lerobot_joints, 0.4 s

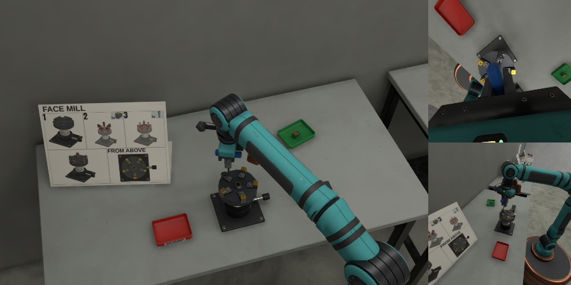R joints -45 -5 88 0 97 138, 441 382 1117, 0 -1 -100, 100 -4 0, 15. Camera -487 310 2374, 62 8 -78, 10 -99 -2
{"j1.pos": -45.3, "j2.pos": -4.6, "j3.pos": 88.1, "j4.pos": -0.3, "j5.pos": 96.5, "j6.pos": 137.6, "grip.pos": 14}

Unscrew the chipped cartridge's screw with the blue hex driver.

{"j1.pos": -45.3, "j2.pos": -4.6, "j3.pos": 88.9, "j4.pos": -0.2, "j5.pos": 95.9, "j6.pos": 136.3, "grip.pos": 0}
